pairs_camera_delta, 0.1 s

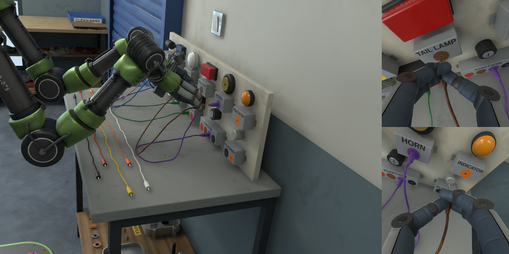R 15 -69 1118, 73 50 46, 54 -2 -84, 0, tips 0 -3 141, 12 0 144, -12 14 148. L -2 -137 1341, 69 44 58, 10 73 -67, 0, tips 0 4 142, 12 0 144, -12 -13 147. Base. Camera 580, 9 -91 -39

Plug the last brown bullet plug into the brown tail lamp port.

R: position x=+0 y=+0 z=+0 thumb thumb_x=+0 thumb_y=+10 thumb_z=-5 index index_x=+0 index_y=-6 index_z=-3 middle middle_x=+0 middle_y=-19 middle_z=-8 | L: position x=+0 y=+0 z=+0 rotation rx=-0.2 ry=-0.2 rz=+0.5 thumb thumb_x=+0 thumb_y=-10 thumb_z=-5 index index_x=+0 index_y=+6 index_z=-3 middle middle_x=+0 middle_y=+17 middle_z=-7 | base forward=+0 left=+0 turn_left=+0.0
